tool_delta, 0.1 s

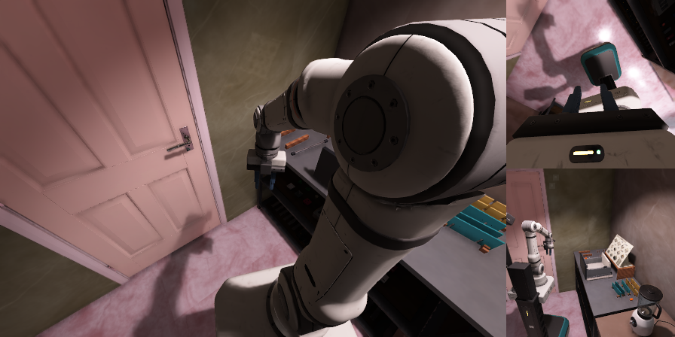R 37 470 386, -2 99 -15, 100 1 -9, 36. Base. Camera 739, 0 71 70, 100 0 0

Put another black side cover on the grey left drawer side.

R500500500500500500500 B453502441
